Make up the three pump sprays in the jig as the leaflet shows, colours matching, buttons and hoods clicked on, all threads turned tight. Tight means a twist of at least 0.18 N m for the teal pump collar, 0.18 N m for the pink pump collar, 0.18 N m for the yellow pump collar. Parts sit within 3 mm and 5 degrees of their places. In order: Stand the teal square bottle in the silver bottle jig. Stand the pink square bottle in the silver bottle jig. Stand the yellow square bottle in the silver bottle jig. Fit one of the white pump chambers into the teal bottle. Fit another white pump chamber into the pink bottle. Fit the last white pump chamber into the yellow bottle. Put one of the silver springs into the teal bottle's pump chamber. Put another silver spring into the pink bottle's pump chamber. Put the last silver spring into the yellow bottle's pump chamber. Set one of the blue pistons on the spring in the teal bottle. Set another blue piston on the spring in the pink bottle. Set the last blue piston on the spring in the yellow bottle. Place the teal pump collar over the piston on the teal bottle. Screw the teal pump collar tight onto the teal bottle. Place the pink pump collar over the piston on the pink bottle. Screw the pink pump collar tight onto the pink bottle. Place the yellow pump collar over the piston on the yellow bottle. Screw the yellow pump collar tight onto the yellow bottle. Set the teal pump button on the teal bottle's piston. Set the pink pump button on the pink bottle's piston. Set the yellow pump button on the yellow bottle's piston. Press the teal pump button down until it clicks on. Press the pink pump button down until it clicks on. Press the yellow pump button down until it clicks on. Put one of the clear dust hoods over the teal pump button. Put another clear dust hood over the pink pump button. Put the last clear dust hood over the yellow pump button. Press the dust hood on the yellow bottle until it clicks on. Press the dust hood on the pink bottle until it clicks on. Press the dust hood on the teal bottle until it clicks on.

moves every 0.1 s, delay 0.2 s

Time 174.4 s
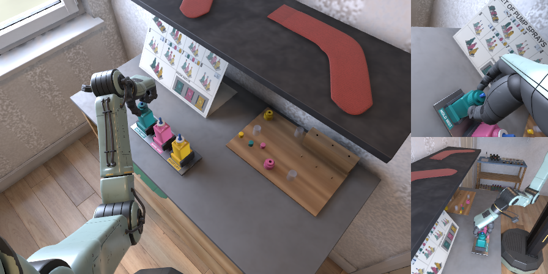C557 R443688408501600500520500598023t519527649i520585650m508552585r487549576e450663298

R500501501500464501500m500500503
R500500501500464501500i499500500
R500500500499464501500
R500500500499464501500
R500500500499466501500
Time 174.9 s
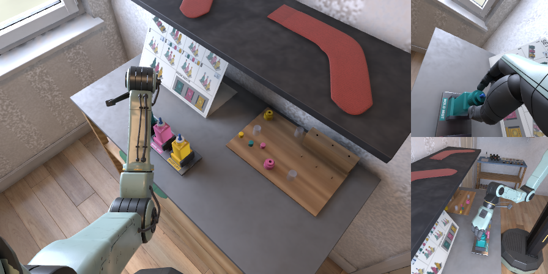C557 R443688408501600500459500591023t519527649i520586650m508552589r487549579e456662301

R500500500499474501500
R500499500499486501500
hold
R500500499500500501500
hold
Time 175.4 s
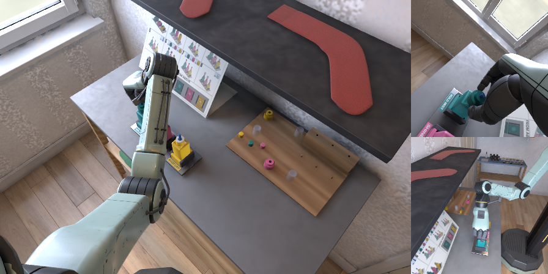C557 R443688408500600500423500564023t519527649i519586650m508552589r487549579e462655311

hold
R500500500500498500500t500504500i500496500
R500500500500496500500t500506500i501494500
R500500500500497500500i501494500
Rt500505500i501494500
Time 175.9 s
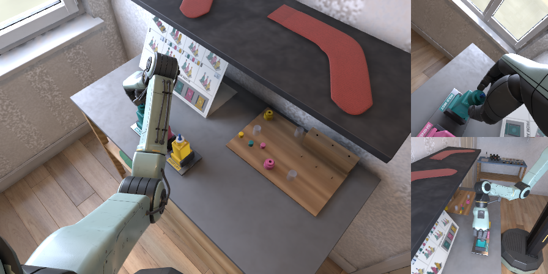C557 R443688408500600500422500562020t519529649i520584650m508552589r487549579e462655311

Rt500503499i500495499
R500500500500501500500t501509497i501490497m500500497r500500498
R500500500500503500500t501515496i502485496m500500496r500500496
R500499500500506500500t501516496i502486496m500500496
R500499499500516500500i502486496m500500496r500500497
R500500499500527500500m500500496r500500497
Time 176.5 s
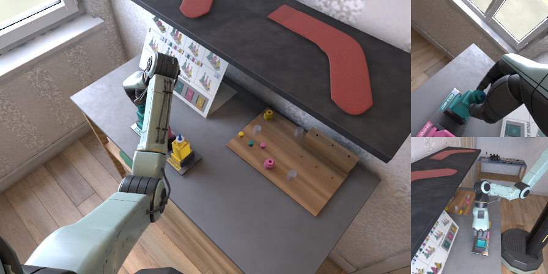C557 R443688408500600500423500563016t520531648i520580650m508552586r487549576e462655310

R500500499500534500500m500500496r500500497
R501500500500536500500t503516496m500500496r500501497
R501500500500536499500m500500496r500501497
R500500500500536499500
R500500500500536499500m500501497r500501497
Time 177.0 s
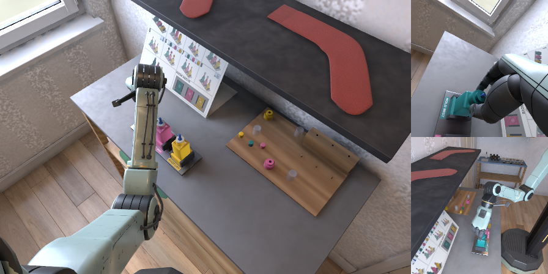C557 R444688408499600500468500595015t518532648i520580650m508552580r487549571e456663300

R500501499500535499500
R500501499500536499500
R500500499500537499500m500501499r500501499
R500500500499537499500
R500500500499538500500
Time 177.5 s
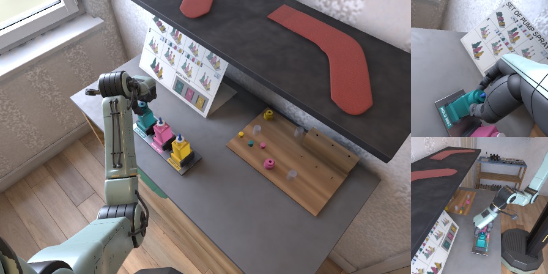C557 R444689408499600500529500596016t519532648i520580650m508553576r487550568e449663298

R500500500499539500500
R500500499499540499500
R499500499499541499500
R499500500499540499500
R500500500499536500500
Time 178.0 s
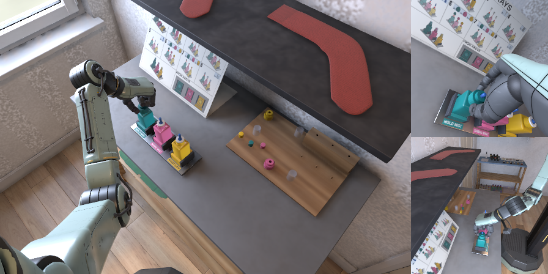C557 R444689408499600501589500545016t519532648i520580650m508554576r487551568e439653311

R500499499499527500500
R500499499499514500500
hold
Rt504516497
hold
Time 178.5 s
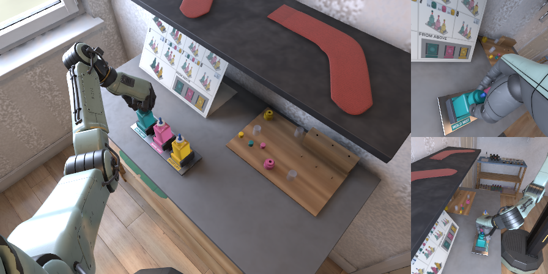C557 R444689408500600500600500498016t519532648i520580650m508554576r487551567e435643321

hold
R500500500500497500500t501509498i501492498
R500500500500494500500t499501500i500499500
R500500499500486500500t499499500i500501500
R500500500500477500500
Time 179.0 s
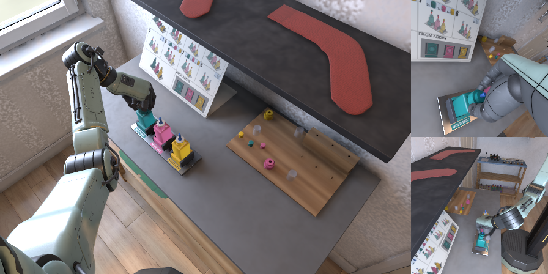C557 R444689408500600500600500501017t520532649i520580650m508554576r487551567e435644320

R501500500500468500500t500499500
R501500500500462500500i500501500
R500500499501460500500t500497500i500503500
R500500500501460500500
R500500500500460500500m500500501r500499501
